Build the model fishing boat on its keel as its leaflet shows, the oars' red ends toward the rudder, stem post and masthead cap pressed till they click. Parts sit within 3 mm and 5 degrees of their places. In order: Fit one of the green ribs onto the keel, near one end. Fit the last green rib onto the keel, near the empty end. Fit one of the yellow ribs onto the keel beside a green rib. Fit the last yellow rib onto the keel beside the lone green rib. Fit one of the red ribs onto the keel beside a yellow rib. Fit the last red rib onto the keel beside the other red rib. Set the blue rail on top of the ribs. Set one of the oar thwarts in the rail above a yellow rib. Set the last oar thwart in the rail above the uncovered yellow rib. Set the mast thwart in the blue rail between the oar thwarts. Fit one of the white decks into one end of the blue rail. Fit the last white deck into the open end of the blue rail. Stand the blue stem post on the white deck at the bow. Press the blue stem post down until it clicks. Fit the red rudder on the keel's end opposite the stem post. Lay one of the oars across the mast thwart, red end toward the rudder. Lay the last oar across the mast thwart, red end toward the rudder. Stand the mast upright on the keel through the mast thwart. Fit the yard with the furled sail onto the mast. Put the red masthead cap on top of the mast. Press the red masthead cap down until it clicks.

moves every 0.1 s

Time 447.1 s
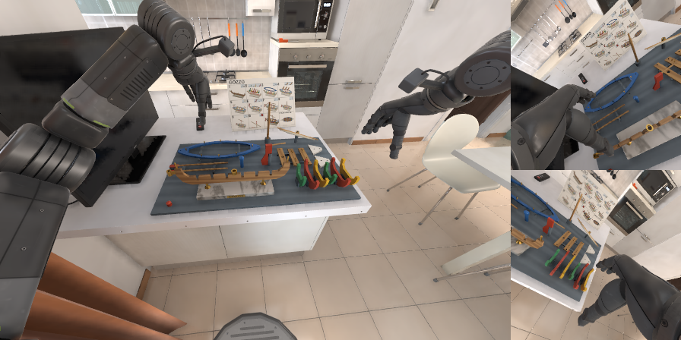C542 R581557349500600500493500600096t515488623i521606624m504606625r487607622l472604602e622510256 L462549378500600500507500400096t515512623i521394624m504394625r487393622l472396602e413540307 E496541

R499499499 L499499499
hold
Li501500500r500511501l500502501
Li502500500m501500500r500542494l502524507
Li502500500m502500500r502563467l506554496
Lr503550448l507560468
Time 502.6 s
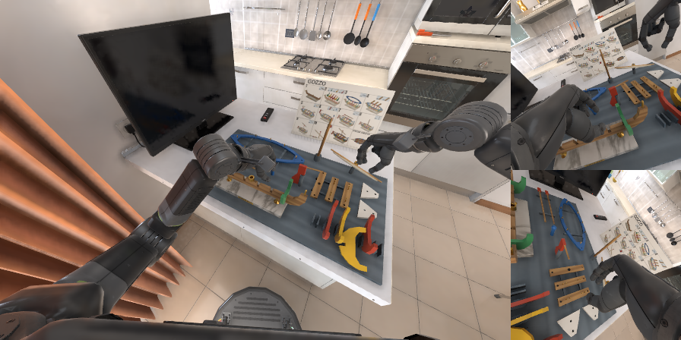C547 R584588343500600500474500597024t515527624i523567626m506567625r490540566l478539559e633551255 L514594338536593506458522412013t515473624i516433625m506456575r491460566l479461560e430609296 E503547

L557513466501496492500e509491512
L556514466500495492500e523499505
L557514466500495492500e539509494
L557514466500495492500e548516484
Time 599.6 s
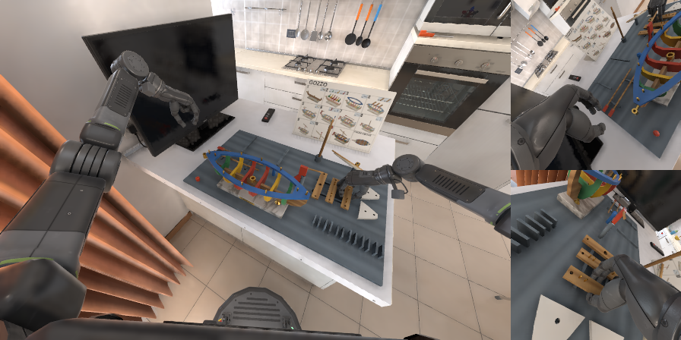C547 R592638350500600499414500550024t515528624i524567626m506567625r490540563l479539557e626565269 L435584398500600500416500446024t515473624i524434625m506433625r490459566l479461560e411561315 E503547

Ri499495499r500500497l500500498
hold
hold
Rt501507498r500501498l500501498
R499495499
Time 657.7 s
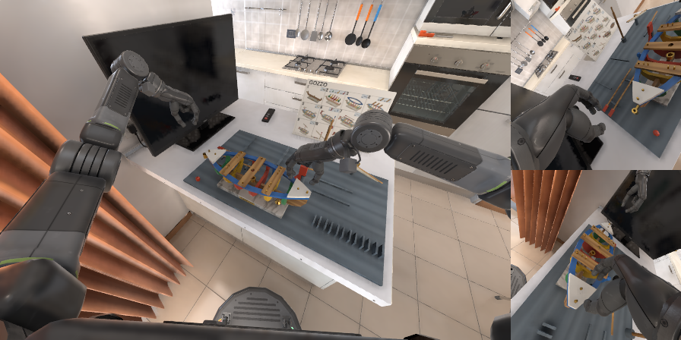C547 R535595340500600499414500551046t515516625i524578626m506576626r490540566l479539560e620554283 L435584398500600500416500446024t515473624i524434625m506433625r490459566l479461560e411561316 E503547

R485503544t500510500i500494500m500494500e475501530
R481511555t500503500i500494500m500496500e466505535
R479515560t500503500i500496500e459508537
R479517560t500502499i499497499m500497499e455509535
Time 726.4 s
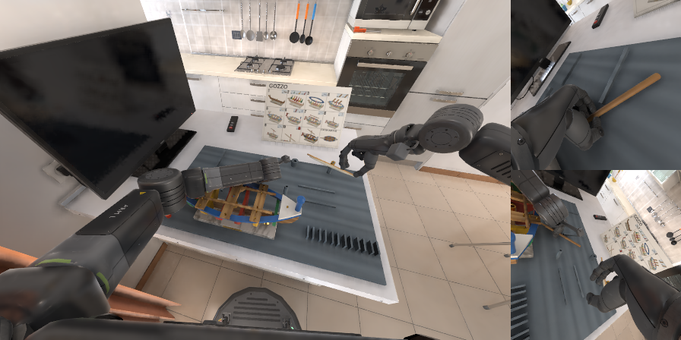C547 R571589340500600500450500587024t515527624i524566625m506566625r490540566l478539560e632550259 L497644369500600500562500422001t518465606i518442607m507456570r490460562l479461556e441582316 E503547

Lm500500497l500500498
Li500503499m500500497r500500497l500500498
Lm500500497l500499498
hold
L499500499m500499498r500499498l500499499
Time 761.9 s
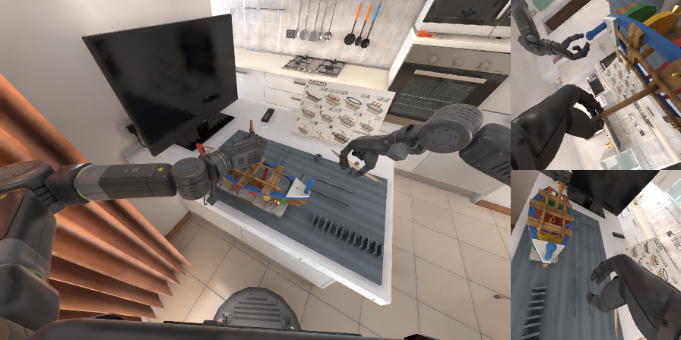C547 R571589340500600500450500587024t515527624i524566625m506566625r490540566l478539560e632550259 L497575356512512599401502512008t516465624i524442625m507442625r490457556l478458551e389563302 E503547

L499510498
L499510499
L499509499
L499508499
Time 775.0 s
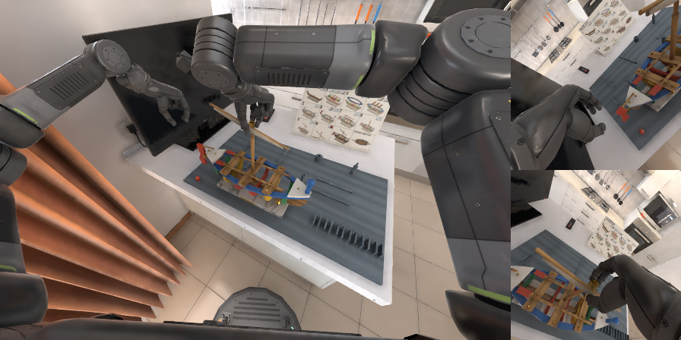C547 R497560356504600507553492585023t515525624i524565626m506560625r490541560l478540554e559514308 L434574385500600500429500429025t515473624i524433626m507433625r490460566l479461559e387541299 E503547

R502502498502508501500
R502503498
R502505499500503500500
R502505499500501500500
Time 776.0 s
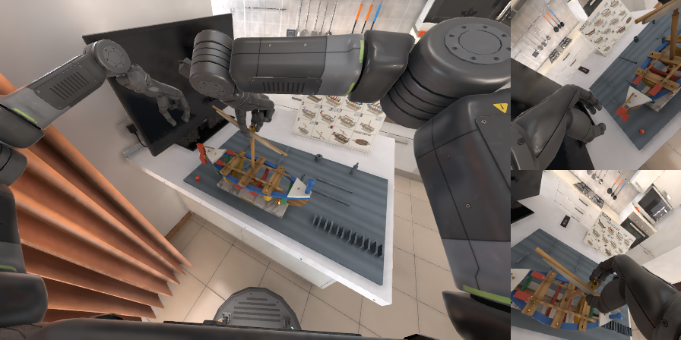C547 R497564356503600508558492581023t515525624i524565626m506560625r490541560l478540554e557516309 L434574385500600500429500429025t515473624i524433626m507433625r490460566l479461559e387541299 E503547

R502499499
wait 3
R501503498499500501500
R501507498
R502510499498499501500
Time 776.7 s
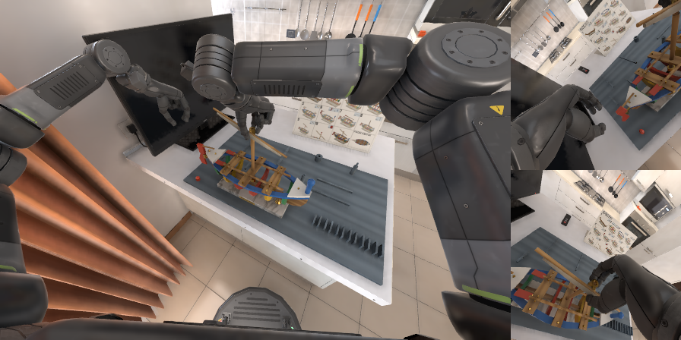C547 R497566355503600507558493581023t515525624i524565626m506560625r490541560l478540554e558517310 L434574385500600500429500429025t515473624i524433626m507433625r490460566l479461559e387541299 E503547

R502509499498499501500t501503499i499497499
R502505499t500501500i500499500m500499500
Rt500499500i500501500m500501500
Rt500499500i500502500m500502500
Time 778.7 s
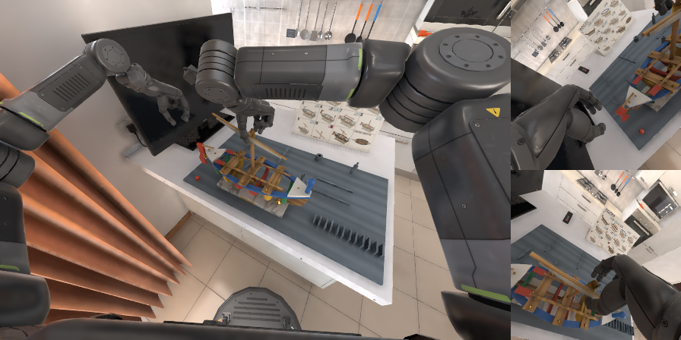C547 R497568355502600505558495582041t515519625i523575626m506574625r490540566l479539559e558518310 L434573385500600500429500429025t515473624i524433626m507433625r490460566l479461559e387544300 E503547

Re498499500 Le505520506
Le507523506
Le507520505
L502499498e509519507
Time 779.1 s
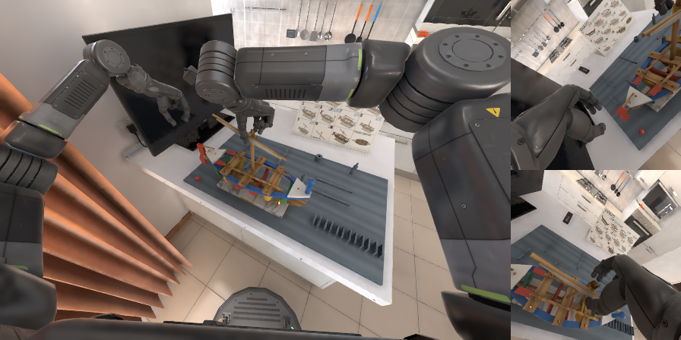C547 R497568355502600505558495582041t515519625i523575626m506574625r490540566l479539559e558518310 L434574385500600500429500429025t515473624i524433626m507433625r490460566l479461559e390553302 E503547

Le511520508
Le512519508
Le513519508
Le515519508
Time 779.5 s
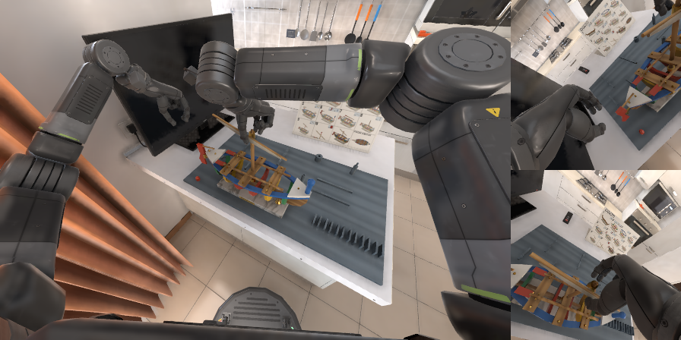C547 R497568355502600505558495582041t515519625i523575626m506574625r490540566l479539559e558518310 L434574385500600500430500429025t515473624i524433626m507433625r490460566l479461559e394560305 E503547

Le516517509
hold
hold
hold
hold
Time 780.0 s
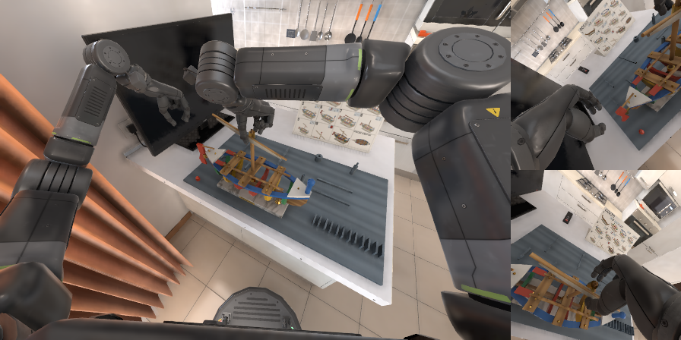C547 R497568355502600505558495582041t515519625i523575626m506574625r490540566l479539559e558518310 L434574385500600500429500429025t515473624i524433626m507433625r490460566l479461559e398565306 E503547

hold
R501492499 L497500491500499500500
R502485499t500504500i500496500m500497500 L492503483500496500500
R503478498500499500500t500506500i500494500m500495500 L486513478500490500500
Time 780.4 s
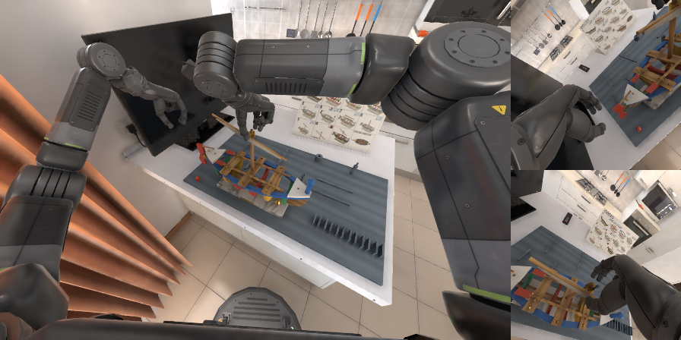C547 R497564355502600505557495582037t515521625i523572626m506573625r490540566l479539559e558517309 L431575381500600500432500426025t515473624i524433626m507433625r490460566l479461559e395567304 E503547

R505477497500498500500i500494500m500495500 L482525477500483500500
R516487496500496501500t500505500i500495500m500495500 L479539478500476500500
R530500495500492500500i500498499m500499499e535499496 L480547480499472500500
R547512494499488500500t501506499i500496499m500497499r500500498l500500498e555505493 L487549485499475500500
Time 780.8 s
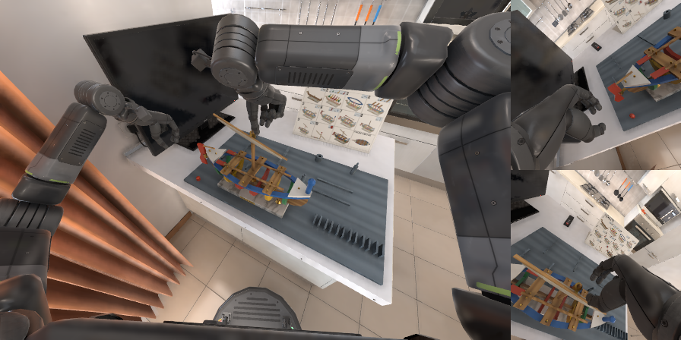C547 R506561354502600505550495586026t515526625i523567625m506568625r490540566l479539559e567515308 L423592373500600500461500408025t515473624i524433626m507433625r490460566l479461559e385576290 E503547

R559516493499484500500t500501500i500499500m500499500r500500501l501500500e568511487 L497546491500481500500
R566520492498482500500t500504499i500497500m500498500r500500499l500500499e575516479 L510547498500489500500
R569521490499481500500t500499500i500501500m500500501r500500501l500500501 L520551503
R569521490499481500500 L526554506
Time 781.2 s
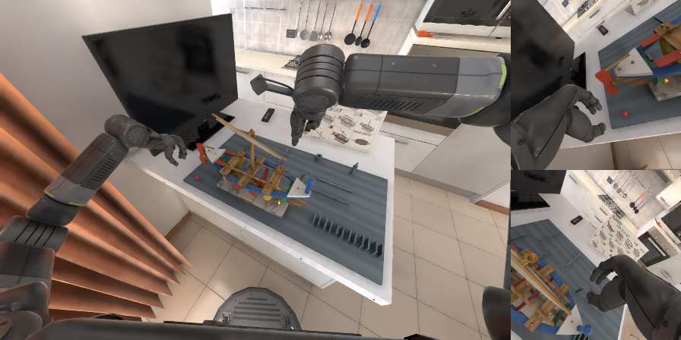C547 R531569351500600504527496596022t515529624i523565625m506566625r490540565l478539559e596520299 L427612373501600500473500404025t515473624i524433626m507433625r490460566l479461559e383584284 E503547

R568521490498481500500 L527554507
R568520490498481500500e563529447 L522545505
R569521490499481500500e555528441 L516533504
R568521490499481500500e546528439 L509520502
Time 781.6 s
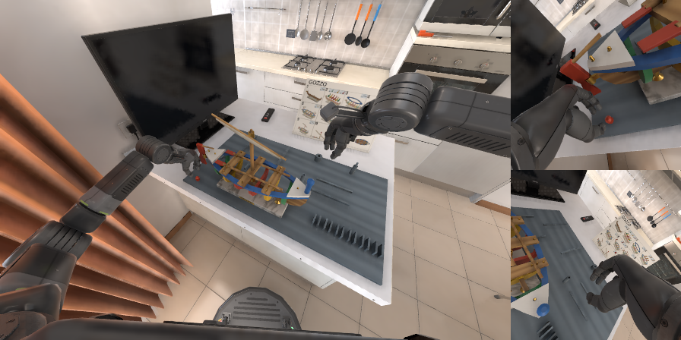C547 R559578347500600502500498600024t515528624i523566625m506567626r490540566l478539559e621532278 L435629376500600499473500404025t515473624i524433626m507433625r490460566l479461559e389592285 E503547

R567521490499482500500e536527441 L504514500
R560517491499484500500e525521449 L501507499
R552515493499485499500 L499503499
R536514495500489499500
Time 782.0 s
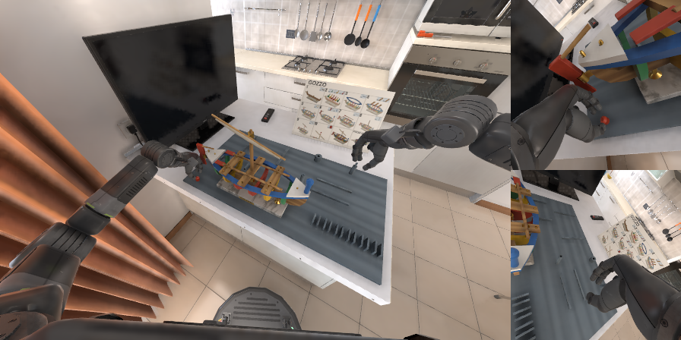C547 R582586344500600500478500598024t515528624i523566625m506567626r490540566l478539559e632542258 L435632376500600500473500404025t515473624i524433626m507433625r490460566l479461559e390594285 E503547

R521513497500494500500
R509508498500497500500
hold
hold
hold
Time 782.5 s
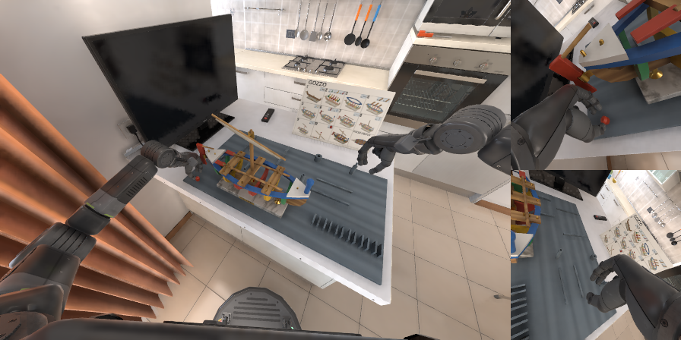C547 R586589344499600500474500597024t515528624i523566625m506567626r490540566l478539559e634544253 L435632376500600500473500404025t515473624i524433626m507433625r490460566l479461559e390594285 E503547

hold
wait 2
R498499499
R497499499
hold
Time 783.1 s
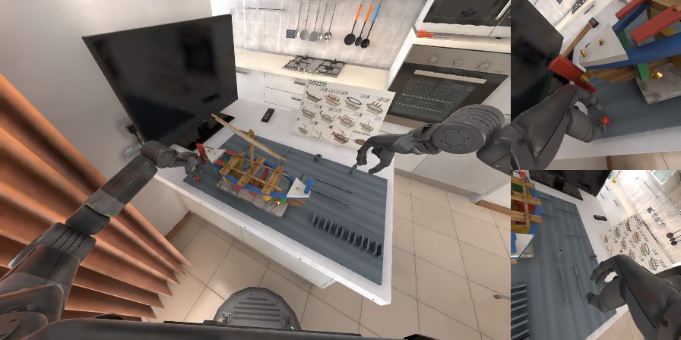C547 R585589344499600500474500597024t515528624i523566625m506567626r490540566l478539559e634544254 L435632376500600500473500404025t515473624i524433626m507433625r490460566l479461559e390594285 E503547

hold
hold
L500506499
L499512499500499501500
L499517499
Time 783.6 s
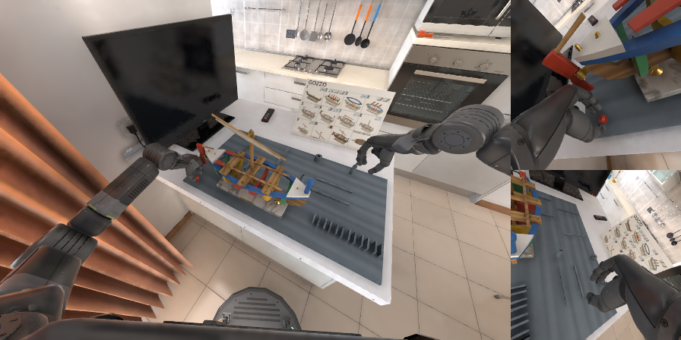C547 R585589344499600500474500597024t515528624i523566625m506567626r490540566l478539559e634544254 L435636376499600500474499403025t515473624i524433626m507433625r490460566l479461559e391595284 E503547

L500515499
L500510499
hold
hold
Lt500497500i500504500m500503500
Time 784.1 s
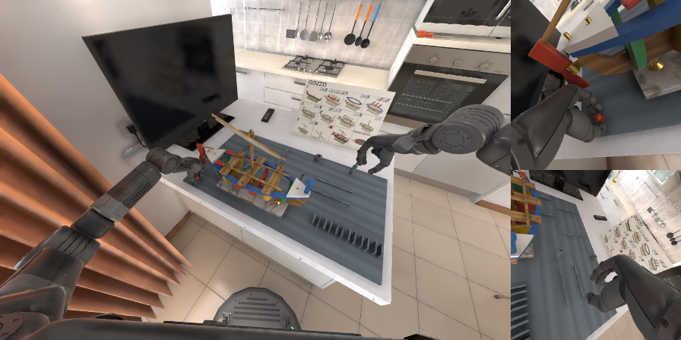C547 R585589344499600500474500597024t515528624i523566625m506567626r490540566l478539559e634544254 L435640376499600500474499403025t515473624i524433626m507433625r490460566l479461559e392597284 E503547

Lt500495500i500506500m500505500
Li500507500
Lt499496500i500507500m500505500
Lt499496500i500507499m500505500
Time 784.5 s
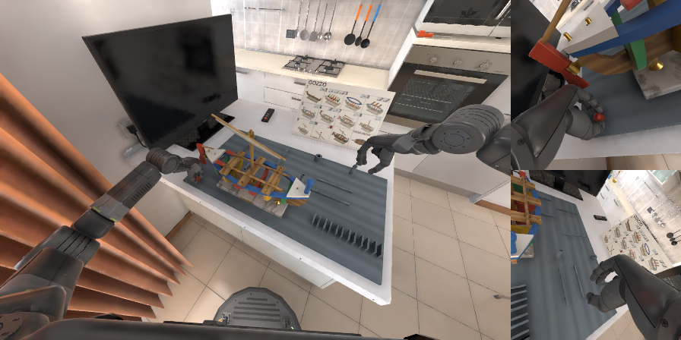C547 R585589344499600500474500597024t515528624i523566625m506567626r490540566l478539559e634544254 L435639376499600500474499403014t515468624i524440626m507438625r490460566l479461559e392597284 E503547

Lt500498500i500507499m500505500
Lt501497499i499502499m499501499
Lt501493498i499502499m499501499r500499498l500500498
Lt501492498r500500497
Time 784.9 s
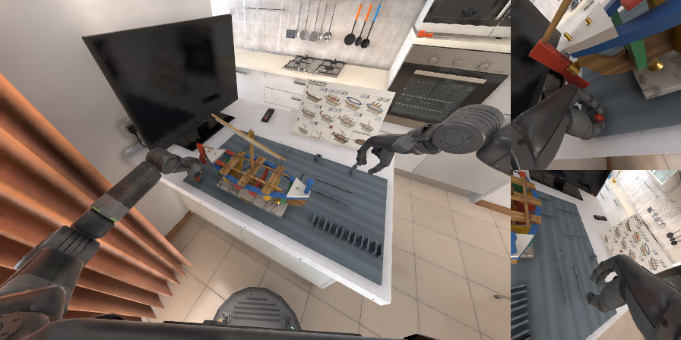C547 R585589344499600500474500597024t515528624i523566625m506567626r490540566l478539559e634544254 L435639376499600500474499403011t515468625i524443626m506440625r490460566l479461559e392596284 E503547

Lt501494498m500502499r500500497l500500497
Lt501495499i499504499r500500497
Ll500499498
Lr500499498
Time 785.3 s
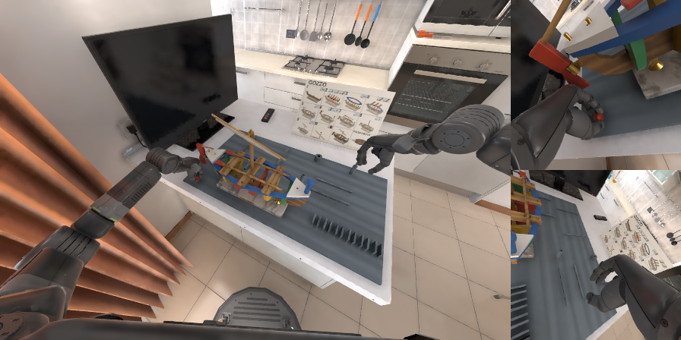C547 R585589344499600500474500597024t515528624i523566625m506567626r490540566l478539559e634544254 L435639376499600500474499403011t515467624i524443626m506440625r490460562l479460556e392596284 E503547

hold
L499495499
L499489499
L499476500501500499500
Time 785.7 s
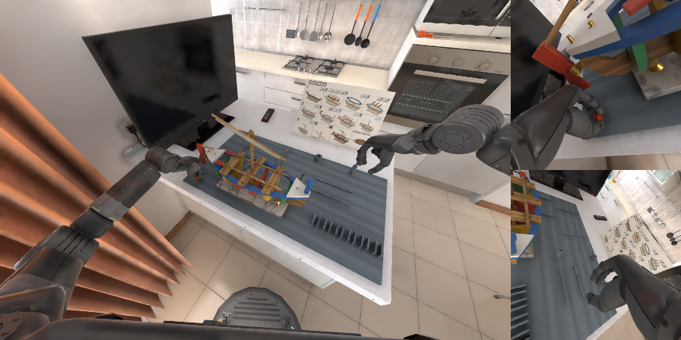C547 R585589344499600500474500597024t515528624i523566625m506567626r490540566l478539559e634544254 L435638376499600500474500403010t515467624i524443626m506440625r490459561l478460555e391596284 E503547

L500462499
L500448499
L500438499
L499431499
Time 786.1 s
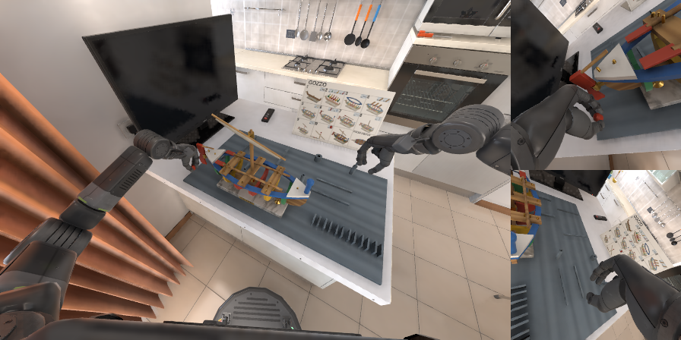C547 R585589344499600500474500597024t515528624i523566625m506567626r490540566l478539559e634544254 L435619376500600501474501403010t515467624i524443626m506440625r490459561l478460555e389590287 E503547

L500429499
L500430499t500494498l501500499
L500430499m500503499r500499499
L500435498r500499498l500500499
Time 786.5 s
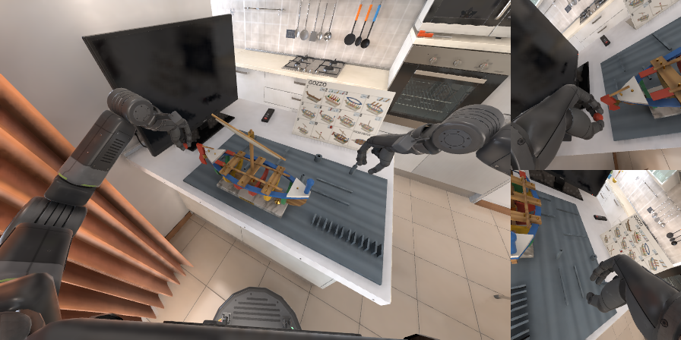C547 R585589344499600500474500597024t515528624i523566625m506567626r490540566l478539559e634544254 L435590376500600501474501403010t515467624i524443626m506440625r490459560l479460555e390579295 E503547

L501445498l500500499
L505454497
L513463495
L524467492
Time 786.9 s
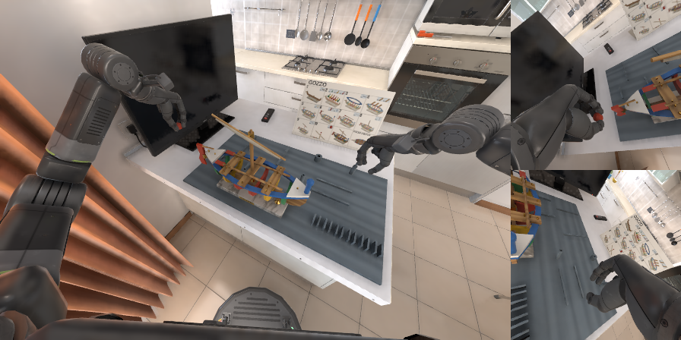C547 R585589344499600500474500597024t515528624i523566625m506567626r490540566l478539559e634544254 L438571375500600500474500403010t515467624i524443626m506441625r490458559l479460554e393570303 E503547

L535466489
L545462486e521472522
L550460484e521463521
L552466483e518457517
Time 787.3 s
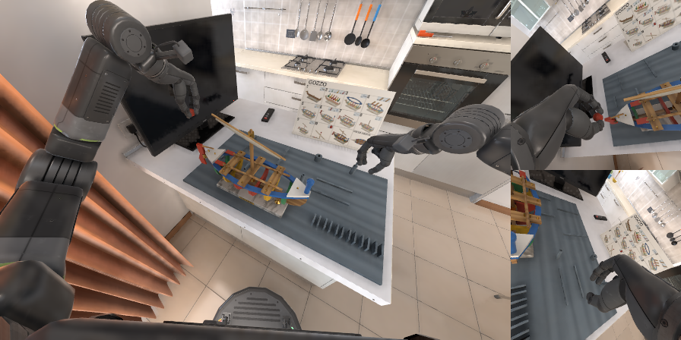C547 R585589343499600500474500597024t515528624i523566625m506567626r490540566l478539559e634544253 L454556370500600500474500403010t515467624i524443626m506441625r490458559l479460554e401559311 E503547

L552477483e517462513
L551489484e518471511
L551496484e525482512
L551500484e526483511
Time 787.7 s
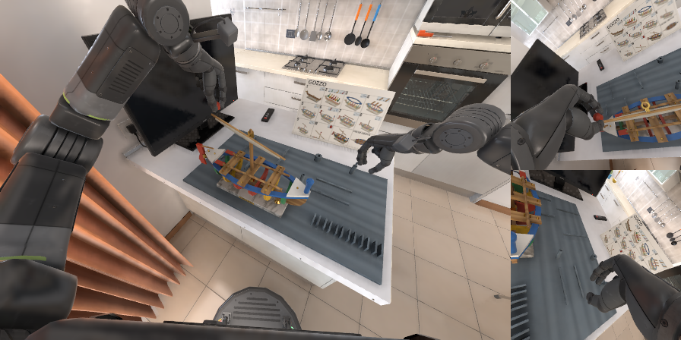C547 R585589344499600500474500597024t515528624i523566625m506567626r490540566l478539559e633544254 L476550364500600501474501403010t515467624i524443626m506441625r490458559l479460554e409547316 E503547

L549505485e527485510
L541508486500500500500e523493508
L532515488e521501507
L520519492e511508504
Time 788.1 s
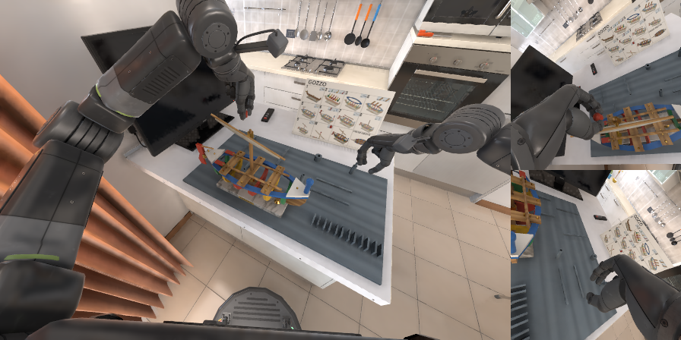C547 R585589343499600500474500597024t515528624i523566625m506567626r490540566l478539559e633544254 L493554358500600500474500403010t515467624i524443626m506441625r490458559l479460554e419543319 E503547

L509518496e505510502
L502511498e502508501
hold
hold
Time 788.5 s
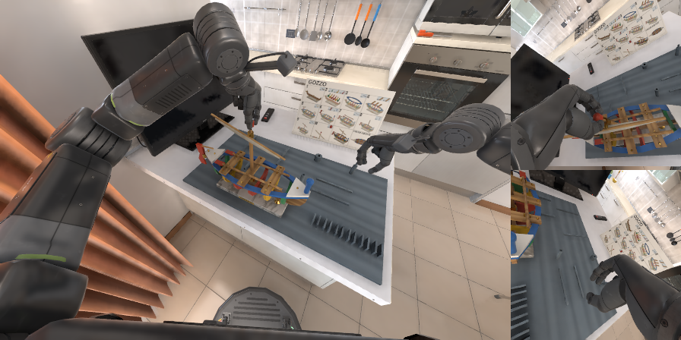C547 R585589344499600500474500597024t515528624i523566625m506567626r490540566l478539559e633544254 L496559357500600500474500403010t515467624i524443626m506441625r490458559l479460554e420546320 E503547

L499499499
hold
hold
hold
hold
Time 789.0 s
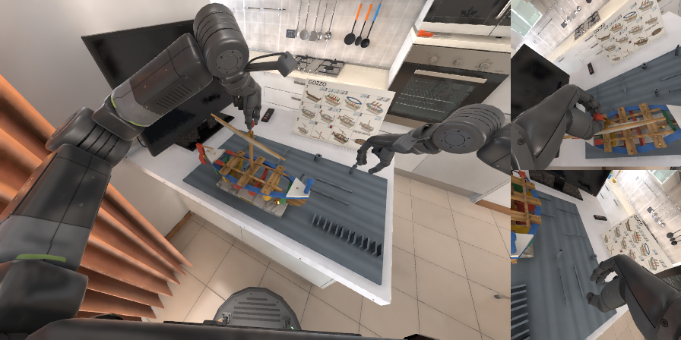C547 R585589343499600500474500597024t515528624i523566625m506567626r490540566l478539559e633544254 L496559357500600500474500403010t515467624i524443626m506441625r490458559l479460554e420546320 E503547

hold
L497499499
hold
hold
hold
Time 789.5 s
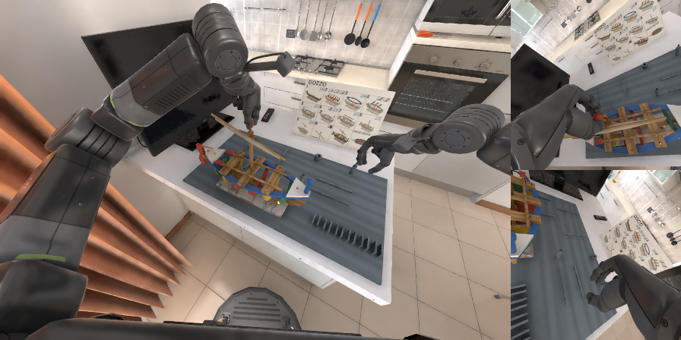C547 R585589343499600500474500597024t515528624i523566625m506567626r490540566l478539559e633544254 L496559357500600500474500403010t515467624i524443626m506441625r490458559l479460554e420547320 E503547

L498501497502500498500
L498504495503500497500
L498506496502500497500
L499507497501500498500
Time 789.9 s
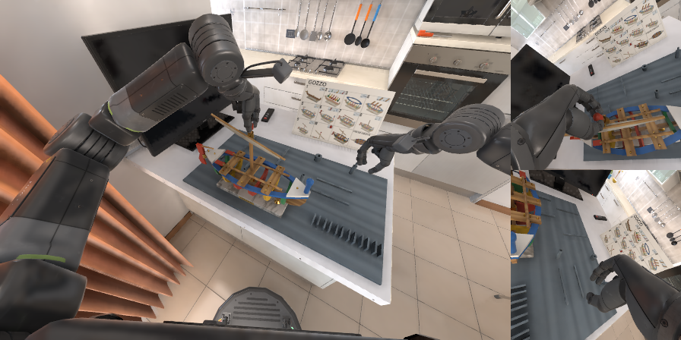C547 R585589343499600500474500597024t515528624i523566625m506567626r490540566l478539559e633544254 L496561357503600503474504403010t515467624i524443626m506441625r490458559l479460554e418549319 E503547

L499507498
L499506499
hold
hold
